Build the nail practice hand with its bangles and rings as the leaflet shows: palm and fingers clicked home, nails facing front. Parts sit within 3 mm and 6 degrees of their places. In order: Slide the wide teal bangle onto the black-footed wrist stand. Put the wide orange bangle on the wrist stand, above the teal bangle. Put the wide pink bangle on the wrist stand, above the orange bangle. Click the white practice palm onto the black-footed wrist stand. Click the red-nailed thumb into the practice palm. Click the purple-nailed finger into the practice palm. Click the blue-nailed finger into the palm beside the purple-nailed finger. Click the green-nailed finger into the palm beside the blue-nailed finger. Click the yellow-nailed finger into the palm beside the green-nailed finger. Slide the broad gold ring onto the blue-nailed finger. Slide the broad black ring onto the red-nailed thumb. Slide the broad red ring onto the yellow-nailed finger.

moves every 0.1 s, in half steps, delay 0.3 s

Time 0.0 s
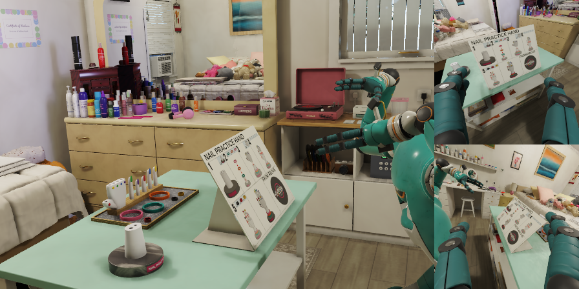C513 R616551632428513432432471567126t500425646i512574647m488574647e647612697 L570568513438537569577514562126t500575645i512426647m488426647e622595419

hold
R500496500 L500496500
R502488500e492488499 L500488500e490496503
R502478500e488478497 L502478500e484488504
R500470500e490468497 L502468500e486478504
R502460500e492460499 L502458500e488468503
R502450500500500502500e492448499 L500448498500500502500e488458503
R502448500e494446501 L500448500e488456503
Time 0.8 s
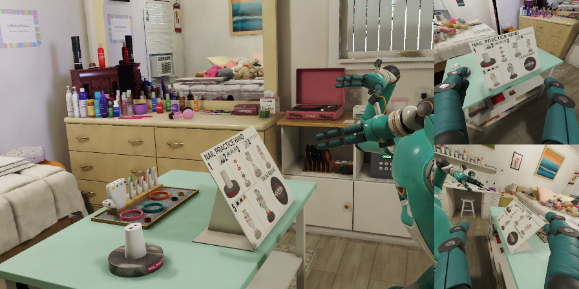C513 R616547632428513432432471567126t500425646i512574647m488574647e646609696 L570564513438537569577514562126t500575645i512426647m488426647e620594419

R500456500e498456500 L500458500e490462503
R500460500e500460498 L502460500e494462503
R500460500e498460496 L502458500e498460502
R502458500e496458497 L500456500e500458502
R502456500e498456496 L500456500e500458502
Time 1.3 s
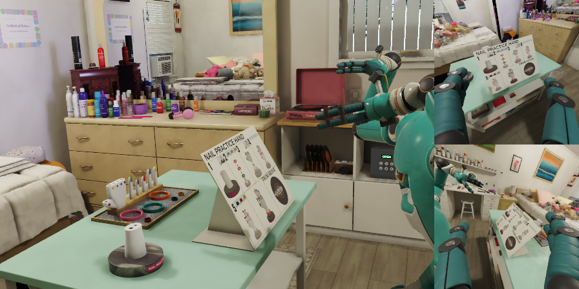C513 R616535632428512432432470567126t500425646i512574647m488574647e645597696 L571551513438537569577514562126t500575645i512426647m488426647e617584420

R502454500e500454496 L502454500e500456502
R502454500e500456496 L502454500e502456500
R502450500500500502500e498452496 L502450500500498502500e502452500
R500454500e500456496 L502454500e504456500
R502460502e499462494 L502460500e506460499
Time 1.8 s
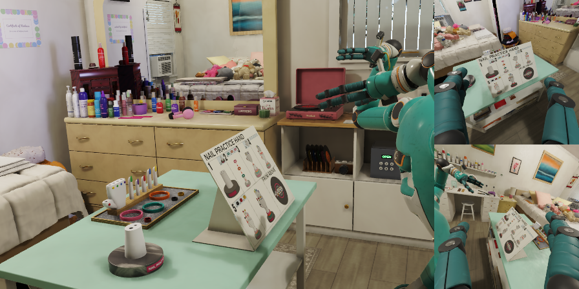C513 R617523632428512432432471567126t500425646i512574647m488574647e644585696 L571539513438536569577514562126t500575645i512426647m488426647e616572421

R502462502e499464492 L500460498e508462499
R502458500e501460492 L502456500e508458499
R502456500e503458492 L502454500e510454499
R500456500e503460490 L500456500500500500500e512454499
R498458500500502500500e504462487 L500458500e516456498
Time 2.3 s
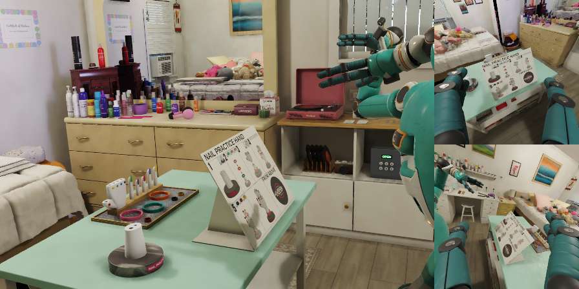C513 R617511632428512432432470567126t500425646i512574647m488574647e644574694 L571527512437536569577515562126t500575645i512426647m488426647e618560421

R498460500e506466485 L500460500e520456498
R496470500e506474481 L496470499e522460497
R494480501500500498500e508486481 L494484499500500498500e520470500
R492492501500500496500e506494487 L492496501500500496500e508486501
R492500501 L494502501e498498502
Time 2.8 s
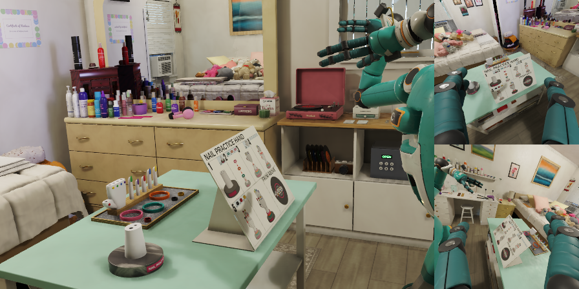C513 R617500632427511432432470567126t500425646i512574647m488574647e645563691 L572516513437536569577515562126t500575645i512426647m488426647e621548421

R494504501 Le494502503
L502498500
hold
R504496500500500500500
E500547
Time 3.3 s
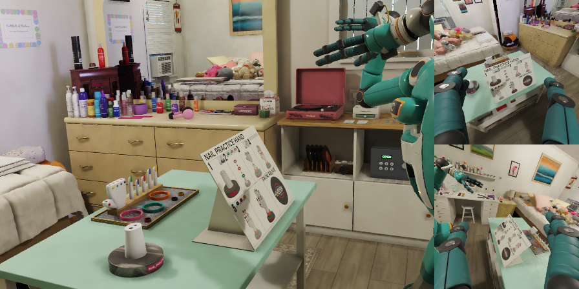C513 R615499632428513432432472567126t500425646i512574647m488574647e645562688 L570516513438537569577513562126t500575645i512426647m488426647e623545421

hold
hold
hold
hold
hold
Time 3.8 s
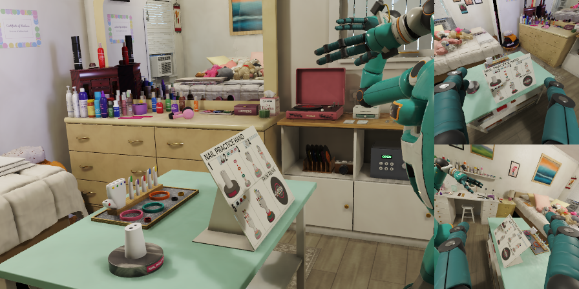C513 R615499632428513432432471567126t500425646i512574647m488574647e646562688 L570515513438537569577514562126t500575645i512426647m488426647e623545421

L500498500
R500500498
R496500497502500498500
R491498493503500496500
R487498490505500493500e495478505
R484500486507500491500e493474505
R480500482509500489500e495470507
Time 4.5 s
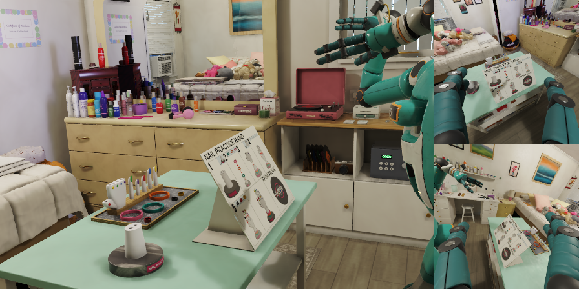C513 R615499632428514432432472567126t500425646i512574647m488574647e646561689 L570515513438537569577514562126t500575645i512426647m488426647e623545421

R475500481508500487500e495466507
R471504479510500487500e495462505
R469508480512502484500e497458506
R467508480514506482500e499452506
R464512482514508480500e501450506
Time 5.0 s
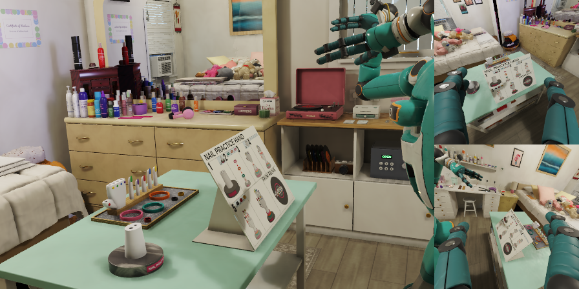C513 R610499628430525433429474565126t500425646i512574647m488574647e644554690 L570515513438537569577514562126t500575645i512426647m488426647e623544421

R462514485516510480500e503448506 L500498500500500500500
R461520491515512478500e505448505 L500502500
R459520497516516480500e511446505
R458526503515518478500e512448503
R459526511515522478500e518444502
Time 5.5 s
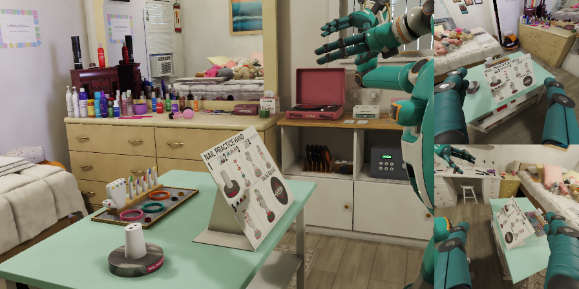C513 R599503622434548442428479566126t500425646i512574647m488574647e644538692 L570515513438537569577514562126t500575645i512426647m488426647e623544421

R460528521515526478500e522444501
R461532531513528478500e526450501
R465532543514530480500e528452499
R470532552512532480500e536454500
R473532562512536480500e536458500
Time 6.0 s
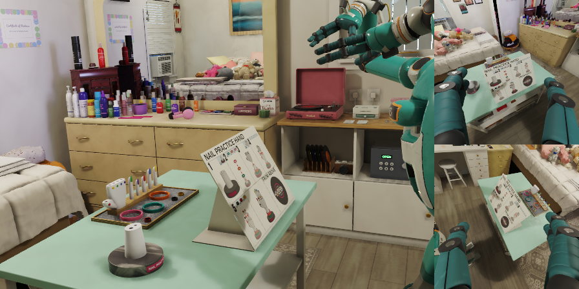C513 R589511625437567461436482574126t500425646i512574647m488574647e648526692 L570515513438537569577514562126t500575645i512426647m488426647e623544421

R480530571510538483500e538460497
R487530578508538483500e544468497
R494532583508538483500e546468496
R503528586506538485500e544474497
R509530588504538487500e544482497
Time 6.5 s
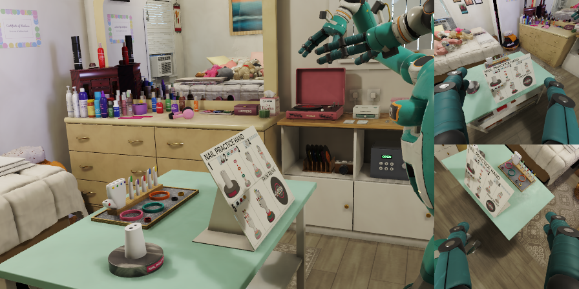C513 R582520640443582488458483589126t500425646i512574647m488574647e657515692 L570515513438537569577514562126t500575645i512426647m488426647e623544421

R517528589504538487500e544484497
R523530586503538488500e542488497
R526526583501536490500
R530526577499532492500
R531528573499530492500
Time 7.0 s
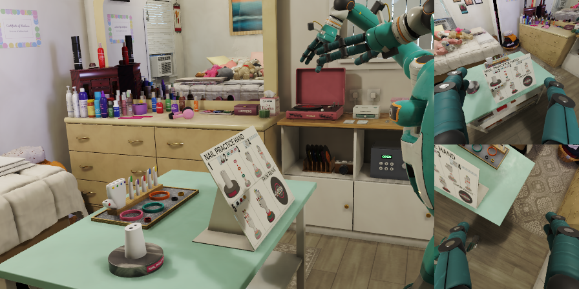C513 R583529664456589511488482598126t500425646i512574647m488574647e669508691 L570515513438537569577514562126t500575645i512426647m488426647e623544421

R532526565499528492500
R533524556499524492500e526504499
R532522548499522494500
R529520543499520494500
R524518535499516494500
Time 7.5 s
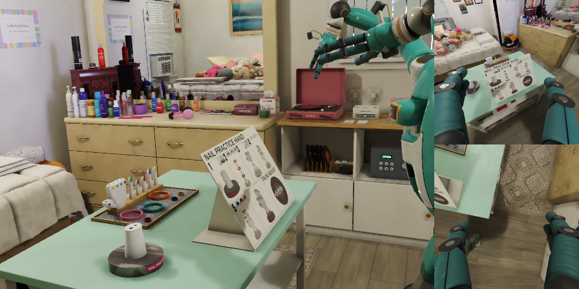C513 R592536685468592522516483597126t500425646i512574647m488574647e679506690 L570515513438537569577514562126t500575645i512426647m488426647e623544421

R517512524498510496500
R512508515498508498500
R507506507
hold
hold
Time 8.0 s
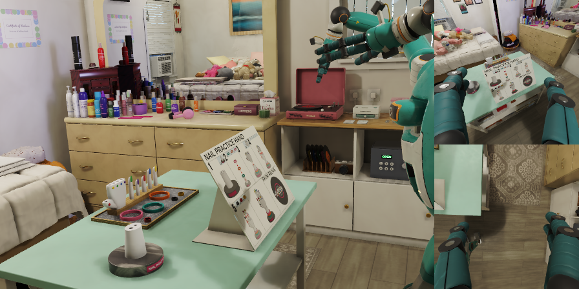C513 R599541695476594525530483594126t500425646i512574647m488574647e685507689 L570515513438537569577514562126t500575645i512426647m488426647e623544421

hold
B503501503
B511504512
R498500500 B522508524
B532512535
B542516545
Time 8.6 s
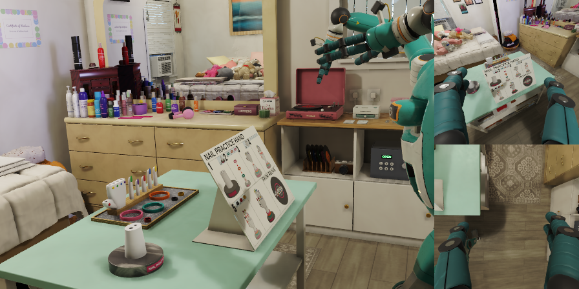C513 R599541696477594525532483593126t500425646i512574647m488574647e685507689 L570515512438537569577514562126t500575645i512426647m488426647e623544421

B549520554
B555522561
B559524566
B562526569
B561526569
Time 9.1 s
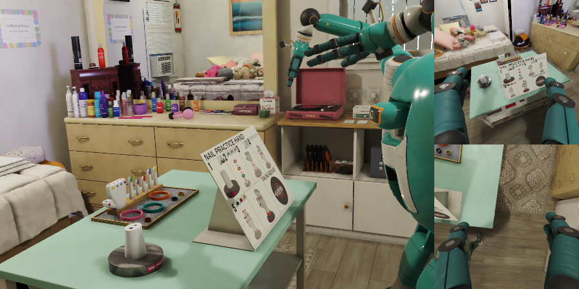C513 R561541681474594521518483597126t500425646i512574647m488574647e647507685 L558515495428537559567514573126t500575645i512426647m488426647e624544411

B560525568
B557523563
B551521557
B544518550
B536514541
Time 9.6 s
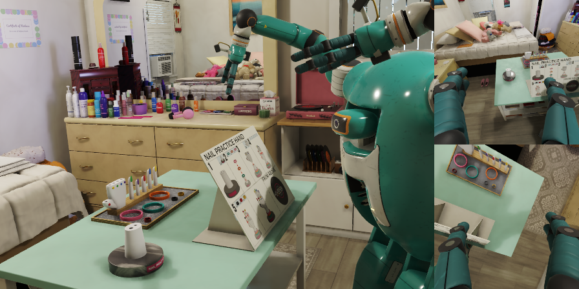C513 R499541639470594514494483598126t500425646i512574647m488574647e581507666 L542515459416537540547514587126t500575645i512426647m488426647e627544395

B526510529
B515505517
B506502506
hold
hold
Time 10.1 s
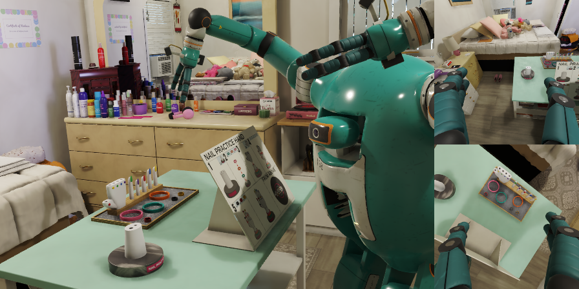C513 R463541601468594509476483596126t500425646i512574647m488574647e538507642 L537515431410537524531514594126t500575645i512426647m488426647e633544383

hold
hold
hold
hold
R495516502t500501500i500499500m500499500
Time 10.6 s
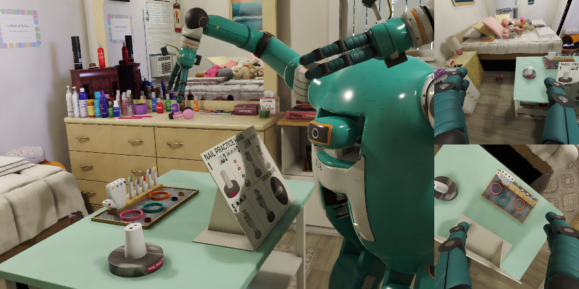C513 R463541601467594508476483596126t500425646i512574647m488574647e538507642 L538515431410537524531514594126t500575645i512426647m488426647e633544383

R487534503t500510500i500490500m500490500
R479558506t500512500i500488500m500488500
R474576507t500511500i500489500m500489500
R469588509t500508499i500490499m500490499
R465592507t500506500i500489500m500489500
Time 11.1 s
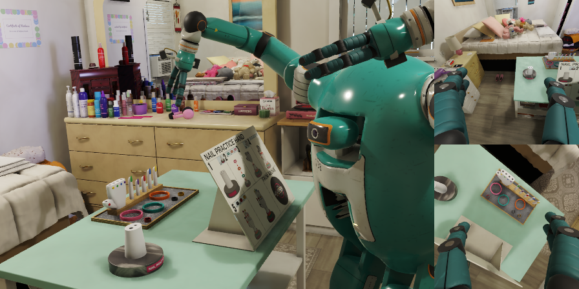C513 R461545601467594508476483596126t500428646i512571647m488571647e538507642 L538515431410537524531514594126t500575645i512426647m488426647e633544383

R465594507t500506500i500490500m500490500
R467594508t500506500i500495500m500495500
R469596509500502496500t500507500i500496500m500496500
R469598509498502490500t500500501i500497500m500497500
R470598507495500487500t500511501i500487500m500487500
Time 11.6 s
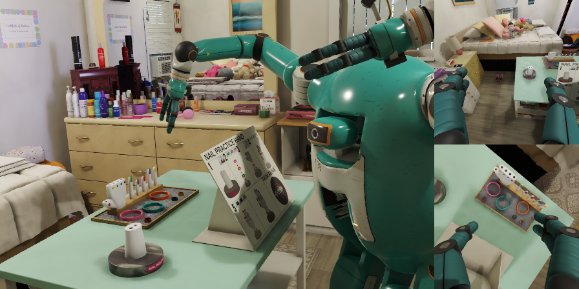C513 R453568603468594508476483596094t500442646i512553647m488553647e534509641 L538515431410537524530514594126t500575645i512426647m488426647e633544383

R472596506496500485500t500503500i500499500m500499500
R472598506495500484500t500506499i500497500m500497500
R472598506495500482500t500498499i500506500m500506500
R472598506495500482500e442546465
R473596505495500482500e444546459
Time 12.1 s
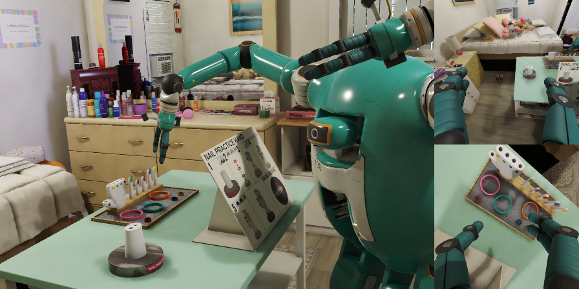C513 R446595606477597506475488596075t500452647i512543647m488543647e522515637 L538515431410537524530514594126t500575645i512426647m488426647e633544383

R473588505496500485500
R477582506495500487500
R484564505496500489500
R489540504499500493500
R495520502
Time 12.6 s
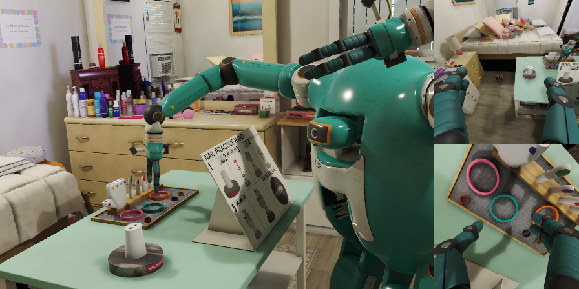C513 R439621607494600502474497596082t500450646i512549647m488549647e507528627 L538515431410537524530514594126t500575645i512426647m488426647e633544383

hold
hold
hold
hold
R503506490
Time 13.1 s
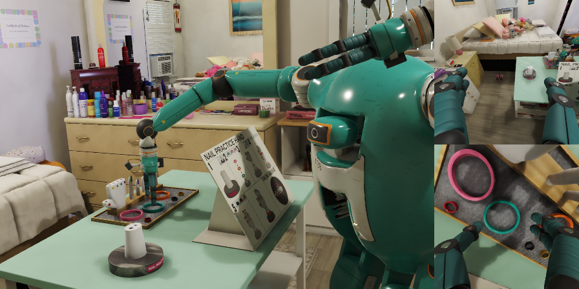C513 R437631608500600500474500597082t500450646i512549647m488549647e502537622 L538515431410537524530514594126t500575645i512426647m488426647e633544383

R504514482
R503522484
R501524494
R501524498
R500522500
R500512500
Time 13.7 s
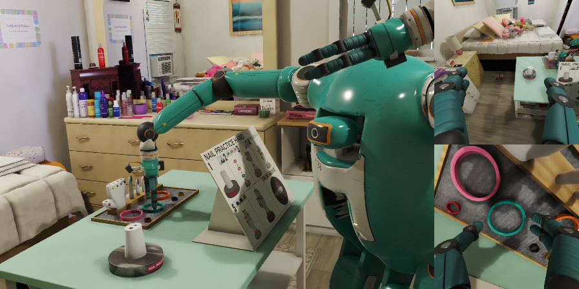C513 R438634605500600500474500597082t500450646i512549647m488549647e501538621 L538515431410537524531514594126t500575645i512426647m488426647e633544383

hold
hold
Rt500506500i500496500m500496500
hold
Ri500496500m500496500
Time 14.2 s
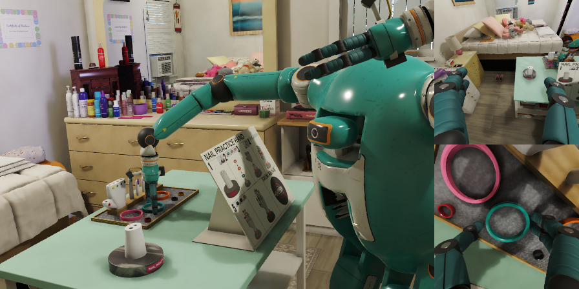C513 R438638605500600500474500597082t500450646i512549647m488549647e501540620 L538515431410537524531514594126t500575645i512426647m488426647e633544383

Ri500496500m500495500
Ri500496500
Rt500501500i500495500m500495500
Rt500497500m500501500
Rt500502500i500499500m500499500
Rt500507500i500498500m500497500
Rt500512499i500495499m500493499
R500498500t500510499
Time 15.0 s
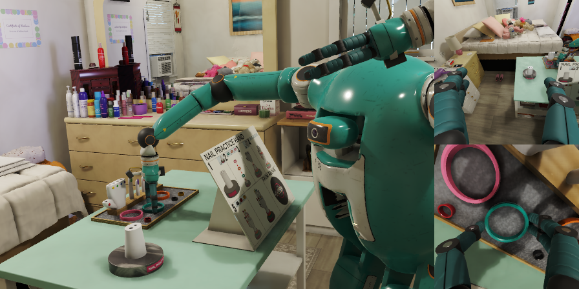C513 R438638605500600500474500597073t500453646i512542647m488544647e501540620 L538515431410537524531514594126t500575645i512426647m488426647e633544383

R501482498t500509499i500492499m500492499
R500464491499502502500t500509499
R502450465497506505500m500492500
R505448436498512508500
R505452413497518512500
R506458402496520513500
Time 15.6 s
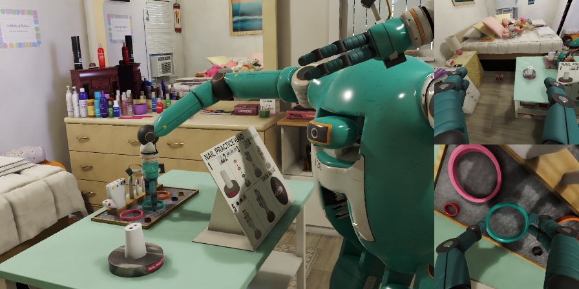C513 R438634604499600500474500597069t500457646i512543646m488543646e501538621 L538515431410537524531514594126t500575645i512426647m488426647e633544383

R506462398496520513500
R506464396496520513500
R506466394496520509500e477486469
R504468393497520505500
R504472393497520501500
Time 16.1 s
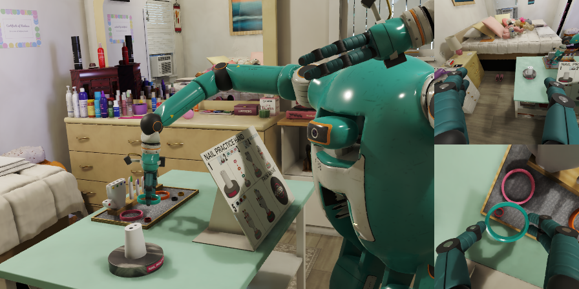C513 R438622582488599498489501599069t500457646i512543646m488543647e502530621 L538515431410537524531514594126t500575645i512426647m488426647e633544383

R503472394496520498500
R502476392498520495500
R502480392499520493500
R503484390499520488500
R502486392498520486500
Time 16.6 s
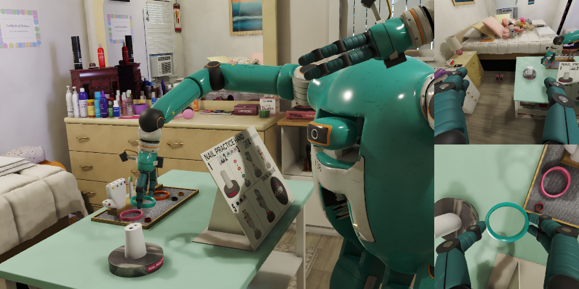C513 R439613553484599498508503600069t500457646i512543646m488543647e494529609 L538515431410537524530514594126t500575645i512426647m488426647e632544383

R502486392498520486500
R503488403500518487500
R503490426499512488500
R501494453499508493500
R500496478
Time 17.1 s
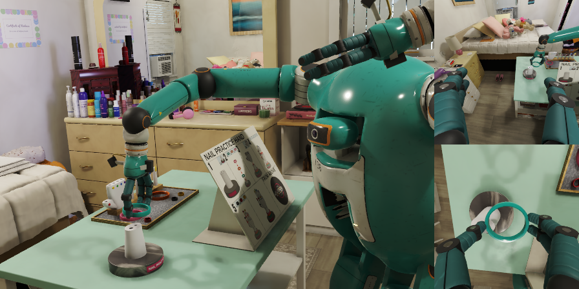C513 R440609524494600500527502596069t500457646i512543646m488543647e485532585 L538515431410537524530514594126t500575645i512426647m488426647e632544383

R499498493500502500500
hold
hold
hold
hold
